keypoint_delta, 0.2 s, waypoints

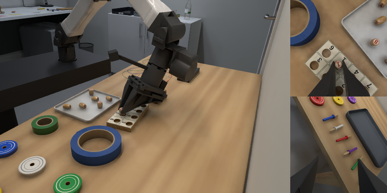R -515 270 168, 78 63 2, 36 -43 -83, 75. L -48 313 537, -39 90 -20, -49 -2 87, 15. Camera 347, 2 46 89, 100 -4 0

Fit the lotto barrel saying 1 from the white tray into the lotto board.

L500505500501500497497500505
